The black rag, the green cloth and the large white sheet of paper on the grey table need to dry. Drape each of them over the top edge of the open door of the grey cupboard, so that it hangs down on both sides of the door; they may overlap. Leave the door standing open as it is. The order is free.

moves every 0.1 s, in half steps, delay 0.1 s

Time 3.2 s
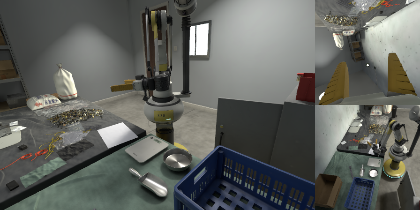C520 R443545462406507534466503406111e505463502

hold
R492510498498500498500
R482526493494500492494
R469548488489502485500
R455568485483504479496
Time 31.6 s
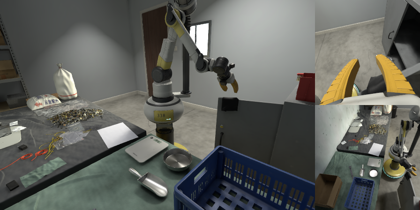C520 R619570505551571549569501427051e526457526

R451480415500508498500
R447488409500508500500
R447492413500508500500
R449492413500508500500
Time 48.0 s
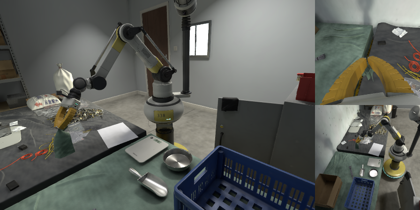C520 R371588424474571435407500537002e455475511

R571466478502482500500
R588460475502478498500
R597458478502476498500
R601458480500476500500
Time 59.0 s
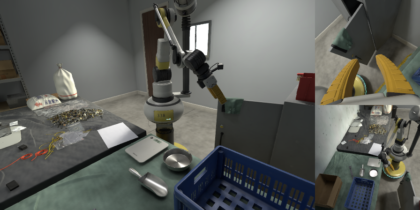C520 R576568443555582515507514401051e514457518

R436510470503536514500
R433510472503536514500
R431508474503536512500
R431506476501536510500
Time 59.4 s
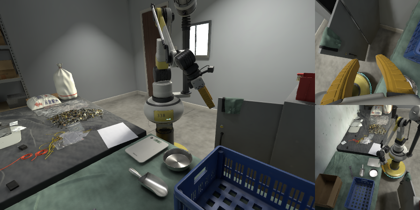C520 R561570436550587503478516404051e510456521

R431506478501536512500
R429506480501536512500
R429506484501536510500
R427506488501538510500
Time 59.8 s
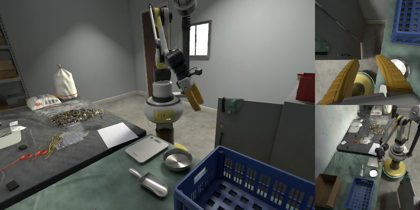C520 R545572431542590492452515414051e508455525

R424504494501538510500
R422504498502536508500
R424506500502536508500
R422508500502536508500
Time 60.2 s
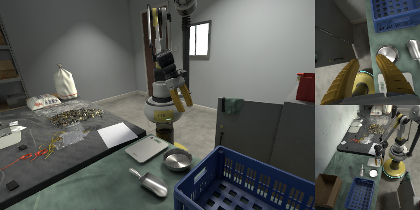C520 R528573430534593483429513431051e505454530

R420508501502538508500
R418510503504538508500
R418510505504536508497
R415512507506536508497
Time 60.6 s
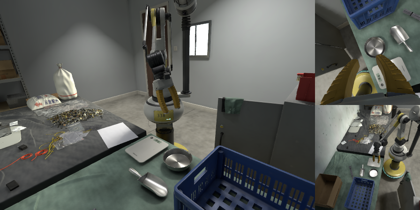C520 R510575431523594476412510454051e504453533

R411514511506538508497
R411516515506538506500
R411518519508536506500
R409520521510536507500
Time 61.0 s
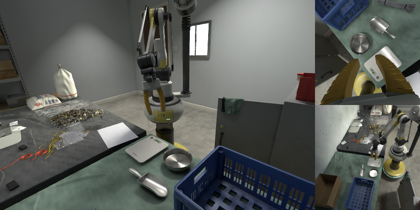C520 R491578434512596475402508482049e502453532

R409522521510536507500
R406526527512536505500
R404528533514536503500
R404532537516536503497
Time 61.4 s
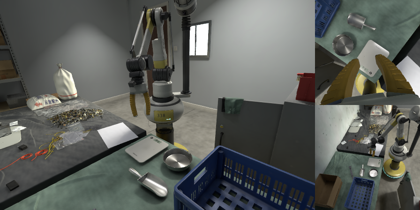C520 R470583439504598480401506509049e498455527

R404536541516534501496
R407540543516532499500
R407542549518532497500
R417542551520528497500
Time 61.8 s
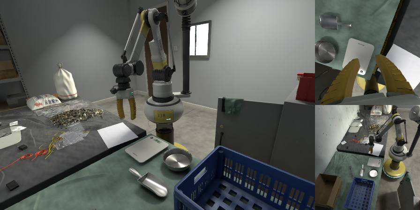C520 R449591448501600491407505535046e488458519

R421546558520528495497
R424550566521528491500
R432550572521526489500
R442548575519526489500
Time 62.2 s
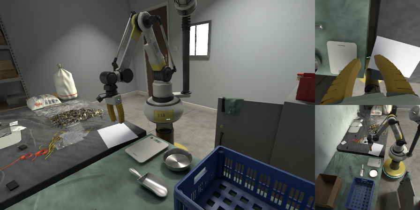C520 R432601462507600504417504555043e474465512

R445550581519526489497
R449548583519526489500
R457548586519528487500
R465546584517526487500
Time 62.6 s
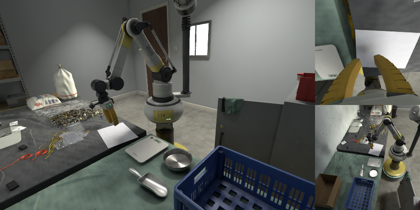C520 R420612480518597514430503572041e458473511

R471542578517522487500
R480534563513518491500
R490522539508512494497
R497510520
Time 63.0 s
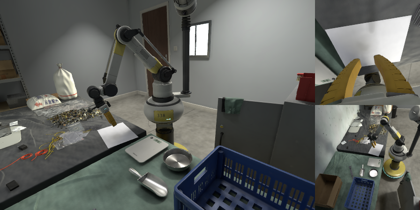C520 R415620495528594518443501582041e447480513

R500504506502500498500
hold
hold
hold
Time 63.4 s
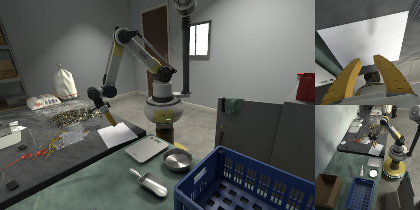C520 R415621497530593520444500583038e447481513

R500500500
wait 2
R498518500
R498538498
R496550498
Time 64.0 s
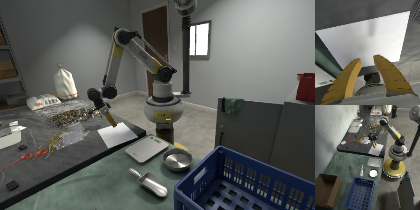C520 R414625497530593520444500583038e444484511

R496554500502502500500
R496546500
R498534498500500500500
R500528500
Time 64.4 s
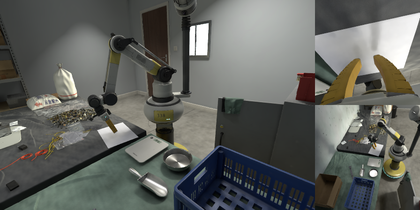C520 R414635497530593520444500583038e439492508

R500528500
R500522500
R500514500
hold
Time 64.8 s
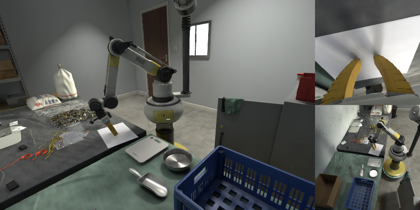C520 R414640497530593520444500583038e436496507

hold
R500504500
R500504500500500500490
hold
R498504498500500500490
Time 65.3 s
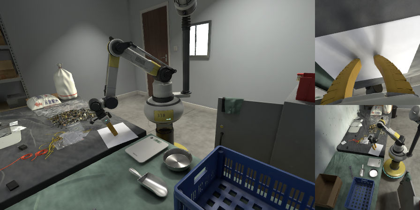C520 R414640497530593520444500583038e436496507

R500504500
R500504500500500500490
R500504500500500500490
R500504500500500500490
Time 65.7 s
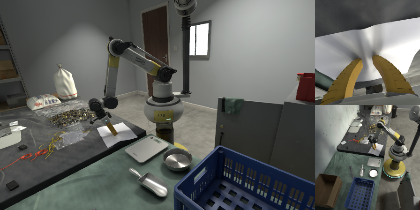C520 R414640497530593520444500583030e436496507

R500504500500500500490
R500506500500500500490
R500504500500500500490
R500504500500500500490
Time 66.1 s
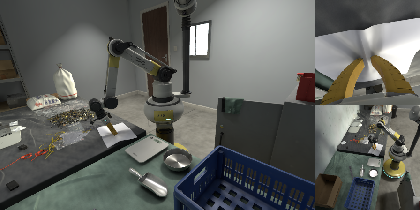C520 R414640497530593520444500583021e436496507

R500504500500500500490
R500504500500500500493
R500502500500500500494
R500502500500500500493
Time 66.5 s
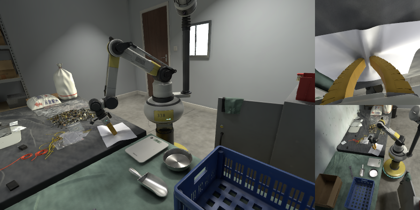C520 R414640497530593520444500583010e436496507

R500502500500500500495
R500502500
hold
hold
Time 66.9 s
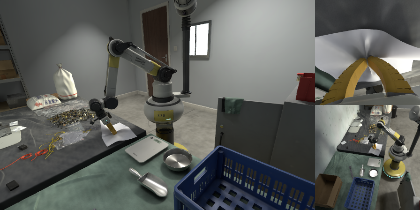C520 R414640497530593520444500583002e436496507

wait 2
R500498500
R500490500e500490498
R500480500e498480498
R500468500e498468500
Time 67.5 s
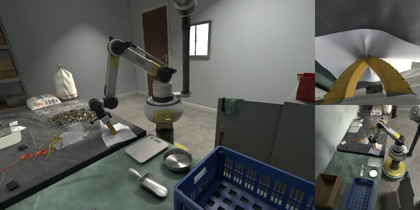C520 R414639497530593520444500583002e436494507

R500458500e500458500
R500448500e504450502
R500454500e502456502
R500464500e500464500
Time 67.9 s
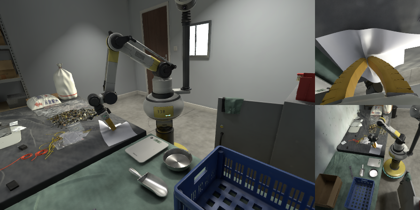C520 R414629497530593520444500583002e437484508

R500466500e498466498
R500466500e498466498
R500468500e498468498
R500466500e498466498
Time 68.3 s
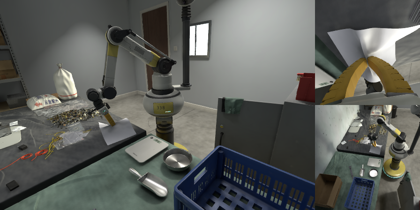C520 R414621497529593520444500583002e437477507

R500466500e498466500
R500468500e498468498
R500468500e498468498
R500470500e498470498
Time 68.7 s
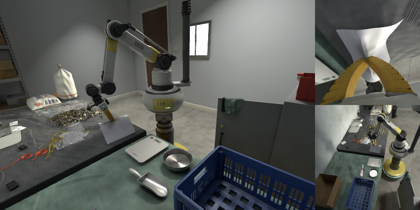C520 R414614497530593520444500583002e437469508

R500472500e496472498
R500470500e496470498
R500470500e498470498
R500470500e498470498
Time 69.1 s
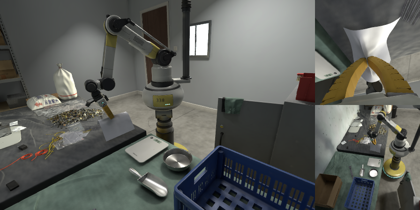C520 R414607497530593520444500583002e437462508

R500470500e496470498
R500468500e498468498
R500470500e496470498
R500472500e496472498
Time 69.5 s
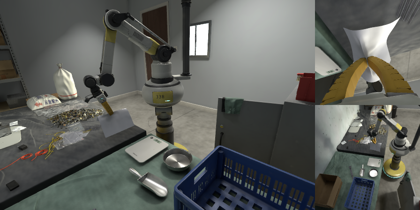C520 R414600497530593520444500583002e437456508

R500472500e496470498
R500474500e492472496
R500480500e494478496
hold
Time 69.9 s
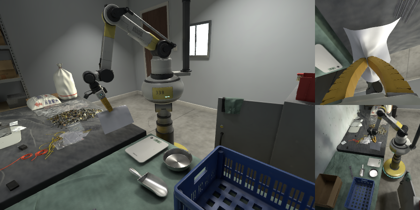C520 R414594497530593520444500583002e436450507

hold
hold
hold
hold
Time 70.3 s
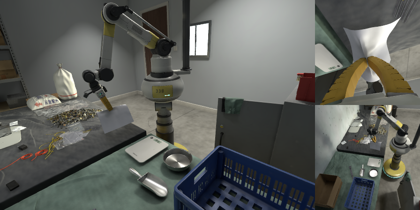C520 R414594497530593520444500583002e436450507

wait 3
R502498496
R507492478500494500500
R513484455500488502500
R522476429498482502500
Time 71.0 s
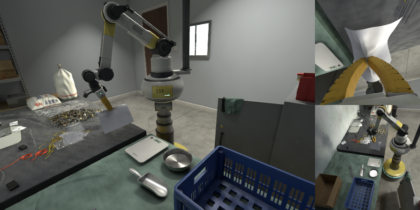C520 R415592492528594521441500580002e439448504

R531470414498478502500
R537468408498476504500
R545466406496476504500
R551468413496476502500
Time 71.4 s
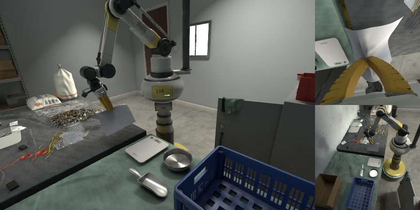C520 R423585472522594525427499568002e451443494

R555468417496476502500
R561466415494476502500
R565466422494478502500
R568466426496478500500
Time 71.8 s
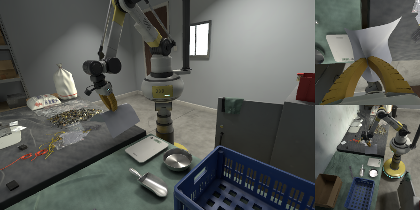C520 R436578454515595526416499554002e464438488

R572466428496478500500
R578466430494478502500
R580466438494478502500
R585466447496478500500
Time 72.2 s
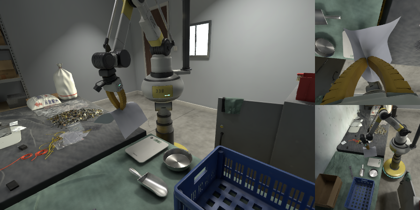C520 R453570438509596525408499538002e477434485

R589468455496478498500
R592468461496478498500
R596468461496478500500
R596470465496478500500
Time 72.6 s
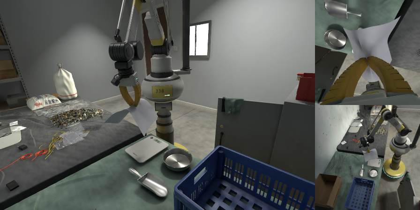C520 R474563429505597525402499522002e490429485

R596472469496478498500
R600474472498478498500
R602476474498478498500
R602478476498480498500
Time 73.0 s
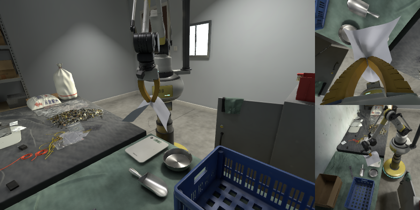C520 R496557422500597524400499504002e501427487

R601478480498480498500
R603480482500478498500
R603482484500478498500
R603484486500480498500
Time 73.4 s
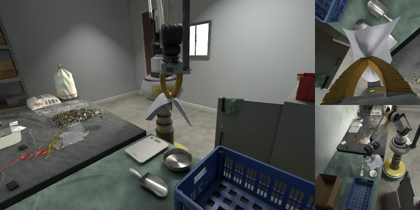C520 R519552418497597523401499488002e512426487

R607486490500480498500
R609488494500478498500
R606490496502478498500
R606492500502480500500
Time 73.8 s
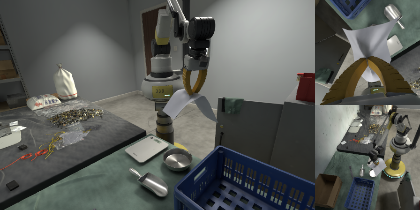C520 R543549416493597523404500471002e523428487

R604494502502480500500
R606494506502480498500
R606498510504480498500
R603498518504480500500
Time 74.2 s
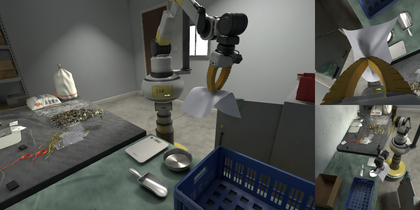C520 R566548418488596524410500457002e534433486

R605500526502480500500
R602498534502482500500
R598498540504482500500
R598500544504480500500
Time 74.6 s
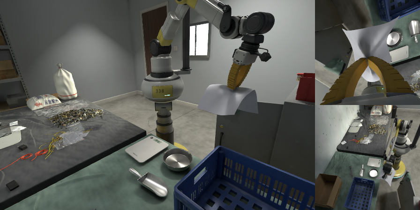C520 R589547425483596524417499444002e545437488

R598500546504480500500
R595498552504482500500
R589500555502482500500
R589498561502482500500
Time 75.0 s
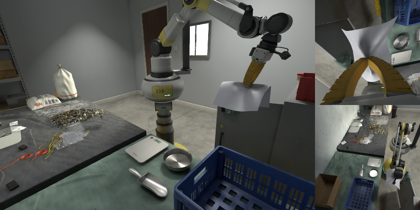C520 R610547436478595523427500432002e556441493

R587498563502482500500
R582500565504482502500
R580500571504482502500
R576502574502482500500
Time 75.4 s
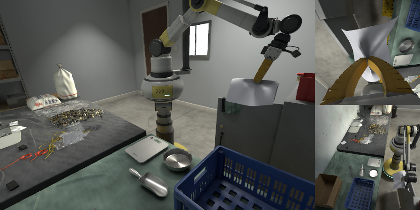C520 R629547451473594521437499422002e566445499

R572506576502484500500
R556518563502486502500
R543530551502490500500
R530540536502494500500
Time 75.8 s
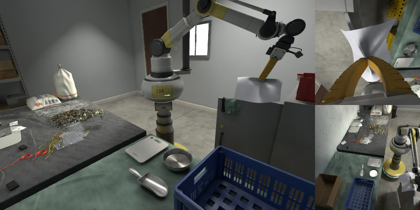C520 R642551465469593519446499416002e574450505

R519546523502496500500
R511552515
R506556508
R502556504
